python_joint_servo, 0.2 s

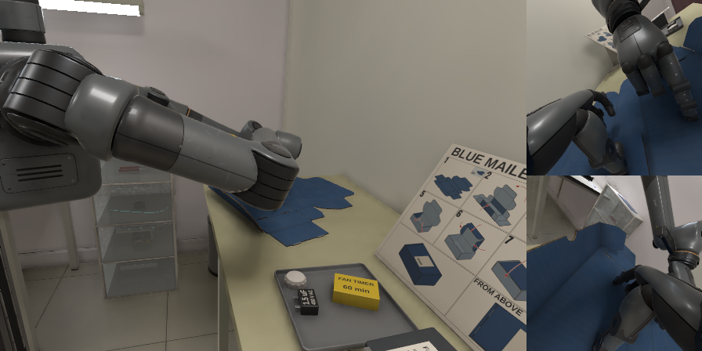R joints 60 32 -64 87 82 -53 -32, 581 60 15, 9 1 -100, 5 100 2, 70, tips 18 -13 121, 29 104 124, 6 44 75, -13 40 67. L joints 65 43 -85 47 -25 47 90, 689 114 19, 9 -23 -97, -34 91 -25, 29, tips 17 -15 108, 27 -77 109, 6 -44 75, -13 -40 67. Torso joints 622. Base. Camera 74 -711 407, 52 79 -32, 84 -53 4
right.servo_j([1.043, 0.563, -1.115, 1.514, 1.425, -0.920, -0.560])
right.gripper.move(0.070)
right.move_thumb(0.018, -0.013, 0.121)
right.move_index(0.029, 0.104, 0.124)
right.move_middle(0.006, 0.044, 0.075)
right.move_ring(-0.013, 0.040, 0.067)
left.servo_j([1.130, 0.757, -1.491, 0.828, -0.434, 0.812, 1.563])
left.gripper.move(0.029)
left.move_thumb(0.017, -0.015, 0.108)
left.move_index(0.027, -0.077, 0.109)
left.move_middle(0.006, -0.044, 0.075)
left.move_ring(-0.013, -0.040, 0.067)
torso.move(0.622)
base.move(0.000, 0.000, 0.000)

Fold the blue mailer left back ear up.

right.servo_j([1.040, 0.544, -1.137, 1.483, 1.415, -0.921, -0.572])
right.gripper.move(0.055)
right.move_thumb(0.017, -0.008, 0.122)
right.move_index(0.027, 0.090, 0.126)
right.move_ring(-0.013, 0.040, 0.066)
left.servo_j([1.136, 0.759, -1.491, 0.808, -0.427, 0.837, 1.560])
left.gripper.move(0.025)
left.move_thumb(0.017, -0.020, 0.108)
left.move_index(0.026, -0.072, 0.110)
torso.move(0.621)
base.move(0.000, 0.000, -0.001)
